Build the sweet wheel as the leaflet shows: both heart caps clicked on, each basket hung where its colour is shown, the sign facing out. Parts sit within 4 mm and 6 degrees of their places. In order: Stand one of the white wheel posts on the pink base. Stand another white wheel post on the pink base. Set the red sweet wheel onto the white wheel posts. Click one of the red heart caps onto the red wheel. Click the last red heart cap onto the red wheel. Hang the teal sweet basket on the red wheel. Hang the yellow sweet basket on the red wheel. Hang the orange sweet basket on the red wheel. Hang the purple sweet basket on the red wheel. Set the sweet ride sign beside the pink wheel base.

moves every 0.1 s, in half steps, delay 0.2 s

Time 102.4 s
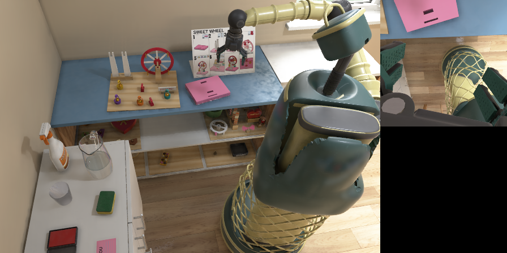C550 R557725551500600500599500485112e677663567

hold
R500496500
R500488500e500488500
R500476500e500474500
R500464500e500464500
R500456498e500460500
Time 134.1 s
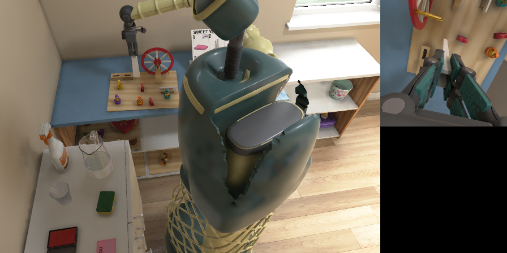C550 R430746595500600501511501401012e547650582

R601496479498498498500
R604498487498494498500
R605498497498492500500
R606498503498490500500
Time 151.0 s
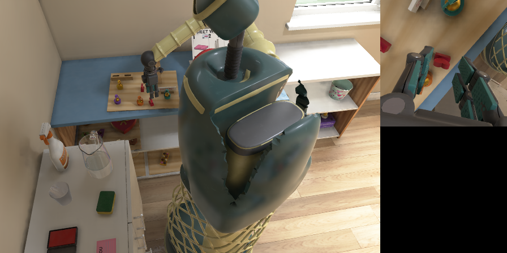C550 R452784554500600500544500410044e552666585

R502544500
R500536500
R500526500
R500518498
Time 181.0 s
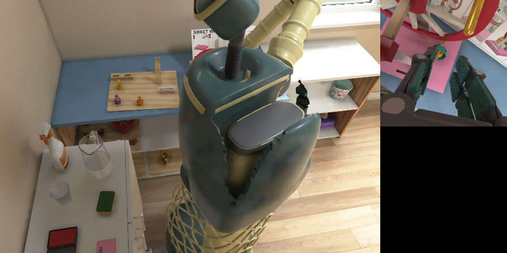C550 R557762583471586542584501555034e638608551

R507412493500464498500
R477410493498466498500
R447414492498468498500
R421432489500474498500
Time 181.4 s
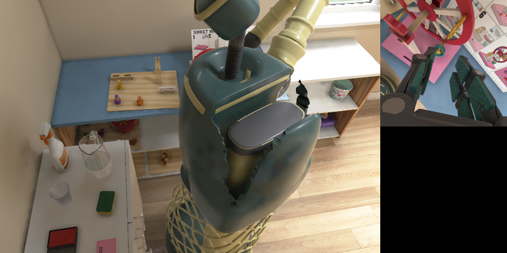C550 R560744581461586533566501575034e635587535

R405452490500480500500
R397470489500484500500
R393480488500488502500
R389490488500490502500
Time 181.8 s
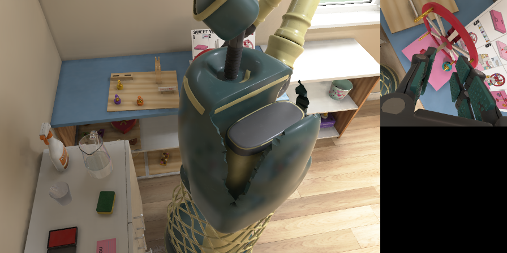C550 R543730579457587526551500586034e617576533

R389496488500490502500
R388504490500490502500
R390512494500492502500
R390520494500492502500
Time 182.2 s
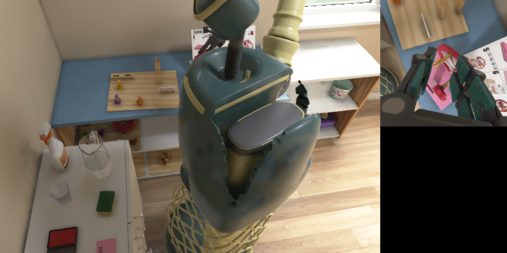C550 R519729576456587522545500590034e598575539

R392526498500492502500
R393534501500494502500
R397540503500494502500e417544545
R401546507e419550544
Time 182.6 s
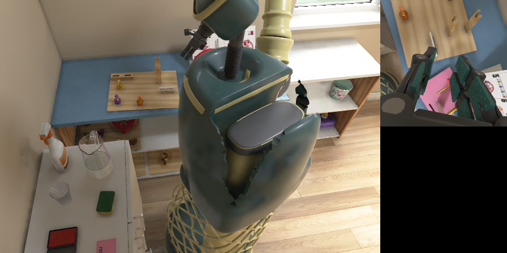C550 R495734575455587519539500592034e576580547

R400548509502496502500e415552539
R401548507502494502500e416552533
R401548507e414554529
R403548508500498500500e413554521
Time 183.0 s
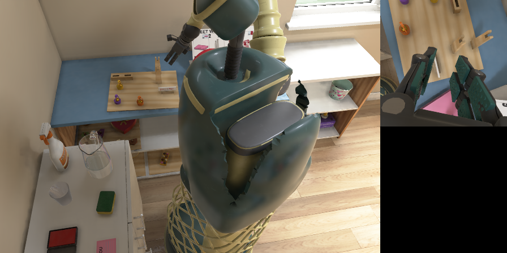C550 R474744577454587518536500593034e556590554

R403546506500498500500e412552513
R401546505500496502500e411552506
R399544505e411552502
R399546505e412554497
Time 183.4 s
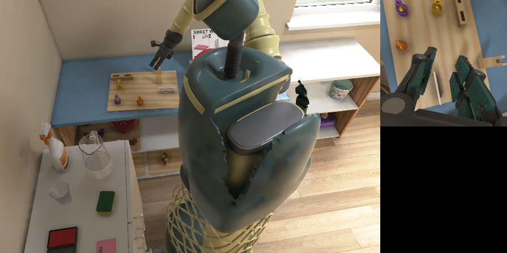C550 R452754578454587516534500594034e535600556

R399546505502498502500
R401548505
R405550508500498500500
R411552506500498500500
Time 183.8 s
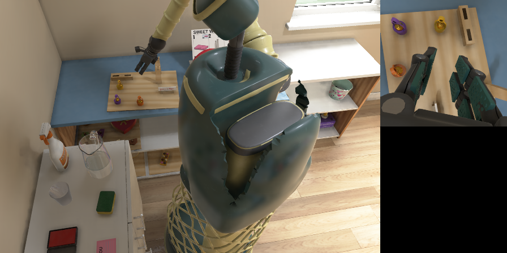C550 R431764580453587516532500595034e515612554

R421552508
R443546508502500502500
R461538506
R480522502
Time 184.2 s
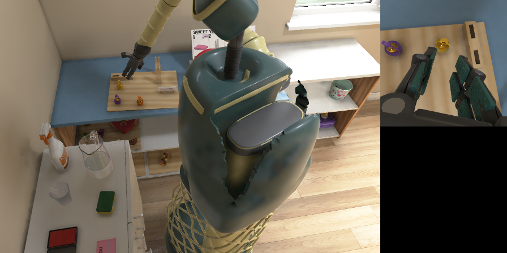C550 R412775581453587515531500595034e500625550

R492510501
hold
hold
hold
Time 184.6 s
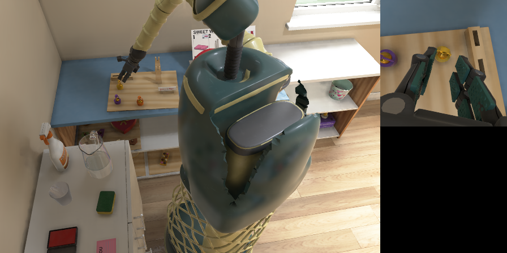C550 R408780582453587515531500595034e498629550

R502500500
R500504500500498500500
R496520502
R492534503500498500497
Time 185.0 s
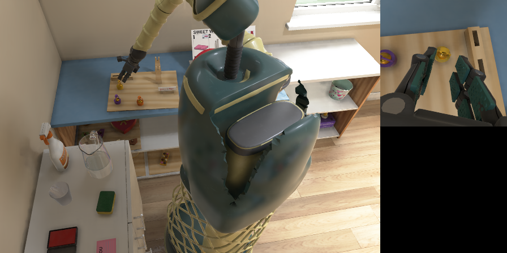C550 R408780582452587515530500595034e498629551

R486542502500498500497
R481536504
R486528502
R490518503
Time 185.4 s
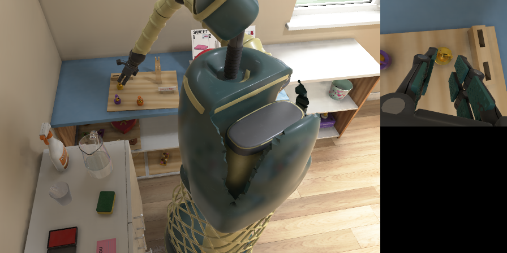C550 R406788583452587514529500596031e496637552

R494512501
R496506502
R498502500
hold
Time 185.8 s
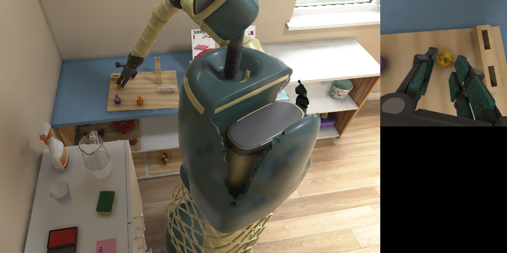C550 R404791584452587514529500596031e494641552

R500500500500500500469
R500500500
hold
hold
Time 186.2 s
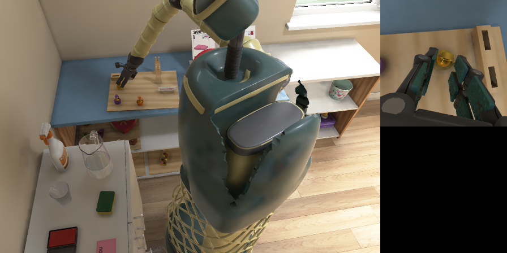C550 R404791584452587514529500596019e494641552

R502496500
R508482499
R517468494500502500500
R540462484500506500500
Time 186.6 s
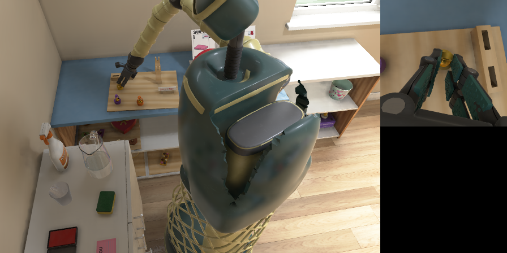C550 R404790583452587514529500596018e495639552

R565466473500508500500
R580470468500510500500
R590474465498514500500e558452520
R594482464498520500500e560460523
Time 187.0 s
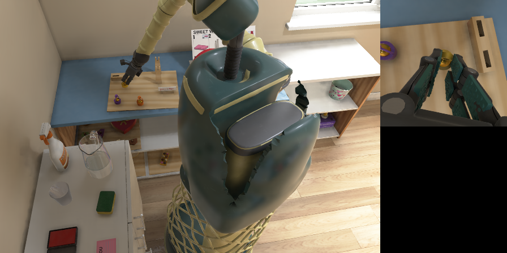C550 R417782579453586518535500594018e504628554

R596488464500524498500e554468520
R598492466500526498500e552476520
R600496467498526500500
R598496466500528500500
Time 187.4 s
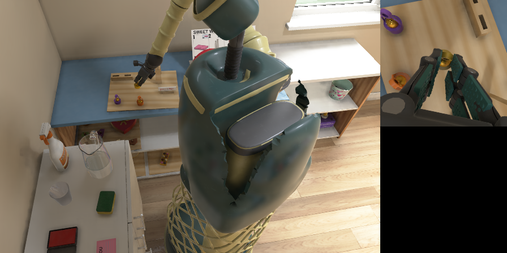C550 R439779571457586526551500586018e517621560

R598496466500528498500
R598498466500528498500
R600500471500528498500
R601502477500528500500e556506526
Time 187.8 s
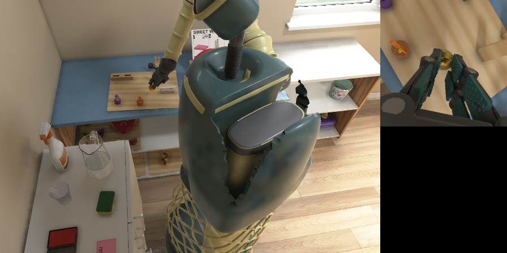C550 R460778564463587534567500574018e529618564

R603504479500528500500e559512529
R601506475500526500500e556516526
R598508472500524498500e552518526
R600508473500522498500
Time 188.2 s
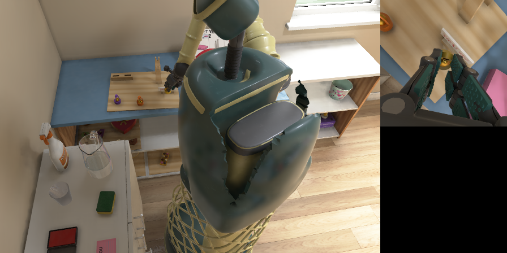C550 R483778559470586541581500559018e541621570

R601506479500520498500
R603500495500518500500
R599490513500514500500
R590482526500510498500e594480502
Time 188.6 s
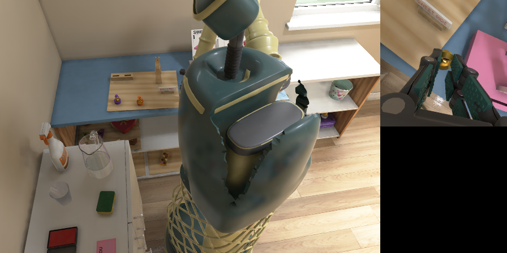C550 R505779555477587545589500546018e556624575

R573480536500506498500e587472495
R550482536
R533486530500502498500
R516492518
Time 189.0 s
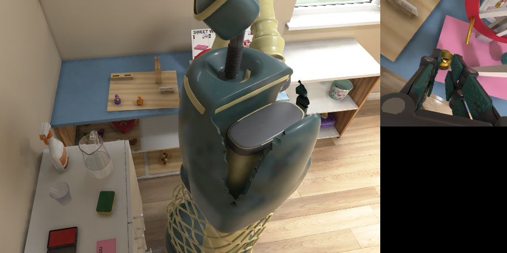C550 R521775562479587545591500542018e575619575

R503496508500502500500
hold
hold
R498500502
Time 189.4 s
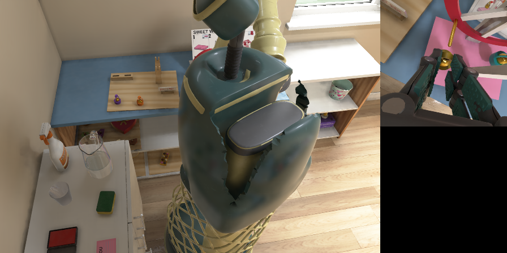C550 R523774564480587545591500540018e577617574

R495502506
R493506509502500500500
R493504511
R492500515
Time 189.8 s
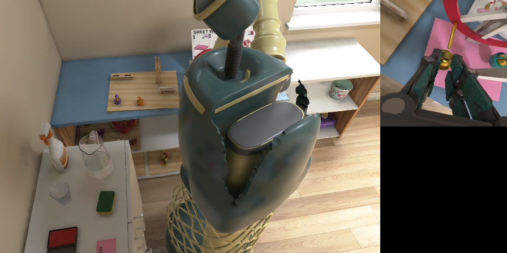C550 R523774566480587546592500540018e577617574

R490498519
R490498521
R490500521
R492500519
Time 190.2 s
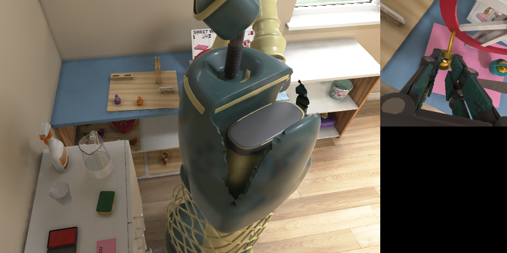C550 R521775570480586546592500540018e575616574

R492500515
R495502510e502502502
R497502506e502504502
hold
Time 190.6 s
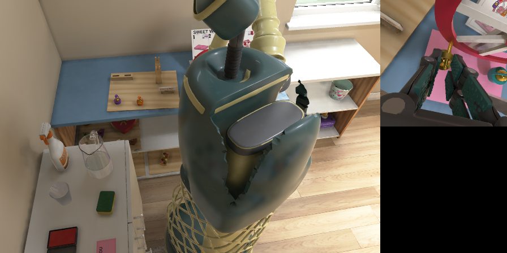C550 R519775573480586546592500540018e574616574

hold
hold
R500500500500500500516
hold
hold
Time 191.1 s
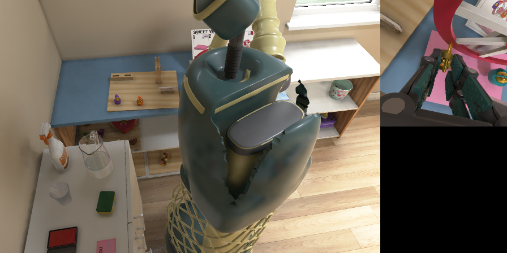C550 R519775574480586546591500540018e575616574

hold
R501490494
R504472484
R494460477
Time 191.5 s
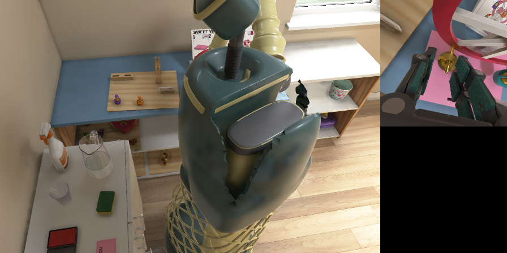C550 R519775574480586546591500540034e575616574

R471456475e471460475
R441460471e442462474
R417468465e420468475
R406482462500498500500e402482477
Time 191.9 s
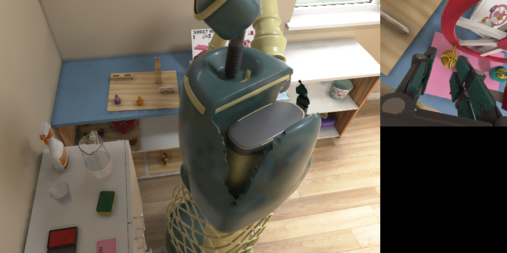C550 R515767569480586546591500540034e569607568

R402498459500498500500e393500480
R400508459e395512483
R400512457500498500500e399516481
R402510455
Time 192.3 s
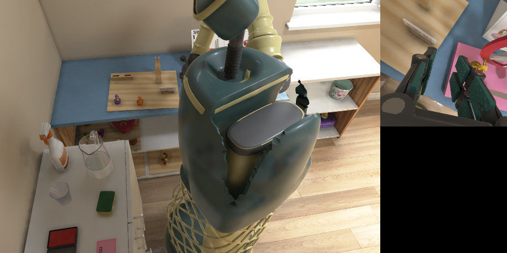C550 R495764560480586546591499541034e546606564

R402512455500496502500
R402512455
R404514455498498502500e417520471
R402516457e421522469
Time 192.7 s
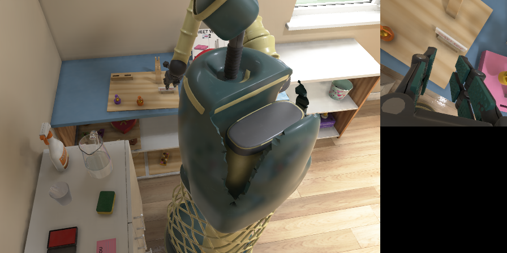C550 R473767550479586546591499542034e524610557

R404520461500498500500e421528467
R409528468
R418536479500498502500
R437540491
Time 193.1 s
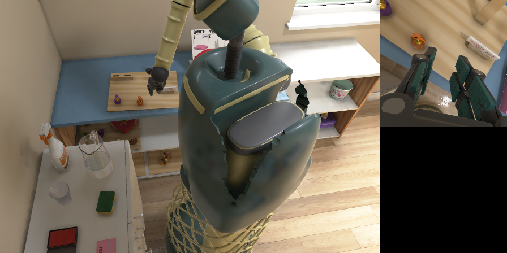C550 R452771541479587545590499543034e506616549

R458536501
R477526506
R493514505
R500504504
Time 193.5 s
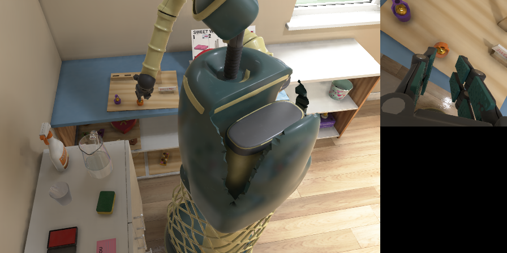C550 R439779540479587545590500543034e498624547

hold
hold
hold
R497514510
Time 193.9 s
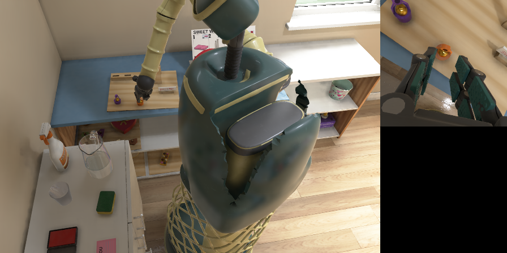C550 R439781540478587545590500544034e498624548

R492530519500498500497
R490536521
R490534519
R491528513
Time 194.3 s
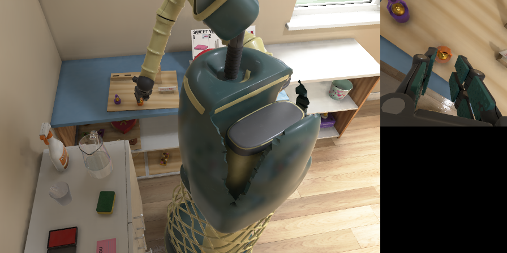C550 R437786544478587545590500544031e497629549

R495522510
R497512508
R500506504
R500502500
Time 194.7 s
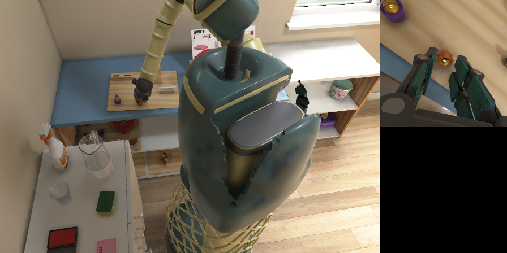C550 R436791546478587545590500545031e495634550

hold
R500500500500500500469
R500500500
hold
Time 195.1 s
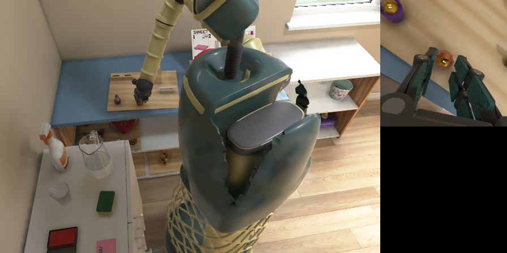C550 R436791546478587545590500545026e495634551

hold
R500496498
R504482500
R510464501e520466502
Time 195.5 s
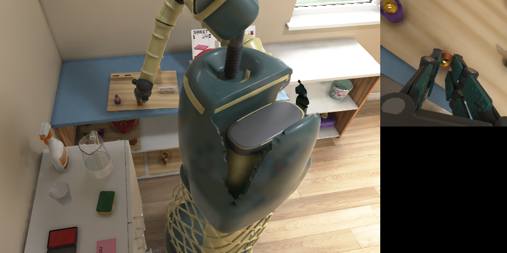C550 R436791546478587545590500545018e495634550

R532452501e535456508
R556450504
R578462506
R594476508
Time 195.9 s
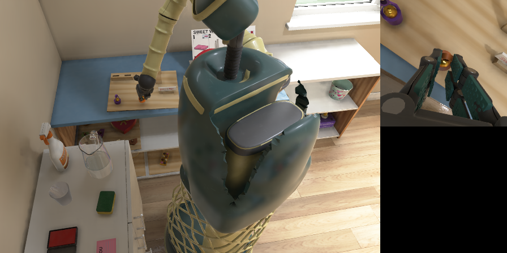C550 R443782547477586545589500545018e503625552

R602486509e568482538
R604490509e574488540
R606492509e574492538
R604496507e573496536
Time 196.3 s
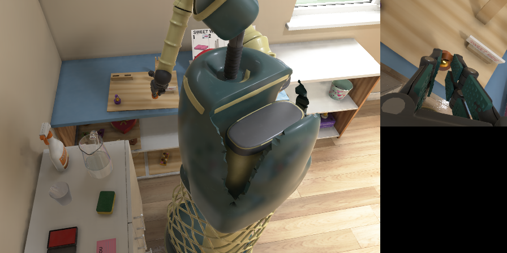C550 R465777549477587545589501545018e518620560

R604498509e575500534
R604502507e579504535
R606504507e583508533
R606506507e585508531
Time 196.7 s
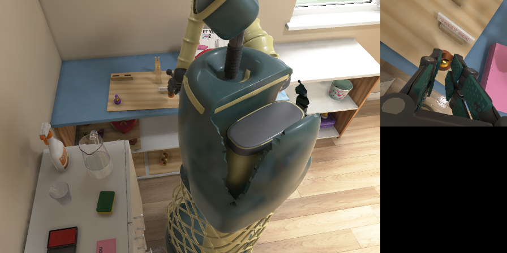C550 R488777551477586545589501545018e536620568

R604506509e588510528
R604506509e592510524
R604506509e594508520
R603504511e599508515
